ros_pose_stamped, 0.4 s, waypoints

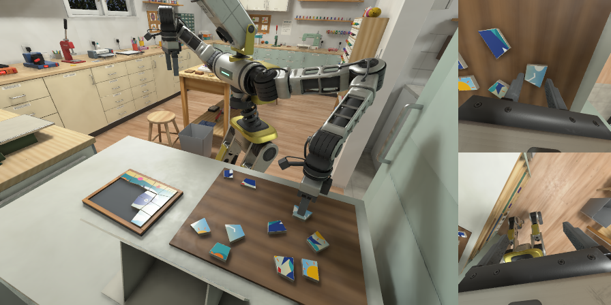R 298 -167 296, 0 0 -100, 0 -100 0, 110. L 128 563 54, 0 0 -100, -85 -53 0, 43. Base. Camera 532 826 510, -40 -73 -55, -89 46 4
right_pose: {position: {x: 0.2980, y: -0.1666, z: 0.2963}, orientation: {x: -1.000, y: 0.000, z: 0.000, w: 0.000}}
right_gripper: {position: 0.1100}
left_pose: {position: {x: 0.1279, y: 0.5634, z: 0.0538}, orientation: {x: 0.875, y: -0.484, z: 0.002, w: 0.001}}
left_gripper: {position: 0.0432}
base: {forward: 0.0000, left: 0.0000, turn_left: 0.000}

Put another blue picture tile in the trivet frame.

right_pose: {position: {x: 0.2980, y: -0.1668, z: 0.2960}, orientation: {x: -1.000, y: 0.000, z: 0.000, w: 0.000}}
left_pose: {position: {x: 0.1258, y: 0.5645, z: 0.0543}, orientation: {x: 0.876, y: -0.482, z: -0.001, w: -0.001}}
base: {forward: 0.0000, left: 0.0001, turn_left: 0.000}
